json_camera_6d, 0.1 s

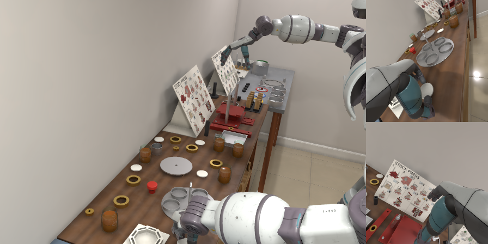R 288 -313 1900, -7 90 44, -94 -20 27, 119, tips 21 -14 152, 30 130 154, 6 130 155. L 3 400 1139, -7 90 43, 39 42 -82, 24, tips 24 -27 133, 25 -89 135, 8 -55 90. Base. Camera 862, 7 -90 -43
{"right": {"position": [0.288, -0.313, 1.900], "rotation": [-0.333, 0.391, -0.858, -0.940, -0.204, 0.272], "gripper": 0.119, "thumb": [0.021, -0.014, 0.152], "index": [0.030, 0.130, 0.154], "middle": [0.006, 0.130, 0.155]}, "left": {"position": [0.003, 0.400, 1.139], "rotation": [0.920, -0.107, 0.377, 0.385, 0.425, -0.819], "gripper": 0.024, "thumb": [0.024, -0.027, 0.133], "index": [0.025, -0.089, 0.135], "middle": [0.008, -0.055, 0.090]}, "base": [0.000, 0.000, 0.000]}

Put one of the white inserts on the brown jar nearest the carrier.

{"right": {"position": [0.288, -0.313, 1.900], "rotation": [-0.333, 0.391, -0.858, -0.940, -0.204, 0.272], "gripper": 0.119, "thumb": [0.021, -0.014, 0.152], "index": [0.030, 0.130, 0.154], "middle": [0.006, 0.130, 0.155]}, "left": {"position": [0.024, 0.372, 1.150], "rotation": [0.910, -0.118, 0.398, 0.409, 0.422, -0.809], "gripper": 0.009, "thumb": [0.024, -0.032, 0.132], "index": [0.026, -0.083, 0.133], "middle": [0.008, -0.055, 0.086]}, "base": [0.000, 0.000, -0.001]}
